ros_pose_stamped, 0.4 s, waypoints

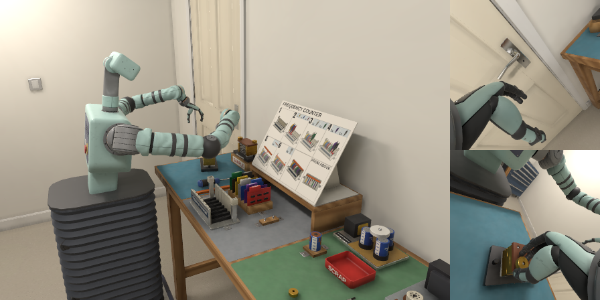R 499 4 93, 0 0 -100, -59 81 0, 23, tips 10 22 105, 18 58 106, 2 56 106. L 561 415 148, 0 0 -100, -100 0 0, 66, tips 13 0 104, 18 -78 105, 3 -79 106. Base. Camera -76 -1472 658, 38 86 -33, 91 -41 -2
right_pose: {position: {x: 0.4987, y: 0.0039, z: 0.0928}, orientation: {x: 0.309, y: -0.951, z: 0.000, w: 0.001}}
right_gripper: {position: 0.0226}
right_thumb: {thumb_x: 0.0096, thumb_y: 0.0215, thumb_z: 0.1046}
right_index: {index_x: 0.0178, index_y: 0.0575, index_z: 0.1056}
right_middle: {middle_x: 0.0021, middle_y: 0.0558, middle_z: 0.1057}
left_pose: {position: {x: 0.5614, y: 0.4151, z: 0.1476}, orientation: {x: -0.708, y: 0.706, z: -0.002, w: 0.001}}
left_gripper: {position: 0.0658}
left_thumb: {thumb_x: 0.0126, thumb_y: -0.0002, thumb_z: 0.1043}
left_index: {index_x: 0.0179, index_y: -0.0785, index_z: 0.1054}
left_middle: {middle_x: 0.0033, middle_y: -0.0786, middle_z: 0.1055}
base: {forward: 0.0000, left: 0.0000, turn_left: 0.000}

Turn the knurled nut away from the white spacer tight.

right_pose: {position: {x: 0.5009, y: 0.0034, z: 0.0927}, orientation: {x: 0.673, y: -0.740, z: 0.002, w: -0.002}}
right_gripper: {position: 0.0296}
right_thumb: {thumb_x: 0.0122, thumb_y: 0.0190, thumb_z: 0.1046}
right_index: {index_x: 0.0178, index_y: 0.0597, index_z: 0.1055}
right_middle: {middle_x: 0.0031, middle_y: 0.0608, middle_z: 0.1047}
left_pose: {position: {x: 0.5622, y: 0.4160, z: 0.1467}, orientation: {x: -0.708, y: 0.706, z: -0.001, w: 0.000}}
left_thumb: {thumb_x: 0.0126, thumb_y: -0.0004, thumb_z: 0.1043}
left_index: {index_x: 0.0178, index_y: -0.0779, index_z: 0.1053}
left_middle: {middle_x: 0.0034, middle_y: -0.0783, middle_z: 0.1055}
base: {forward: 0.0000, left: -0.0001, turn_left: 0.000}
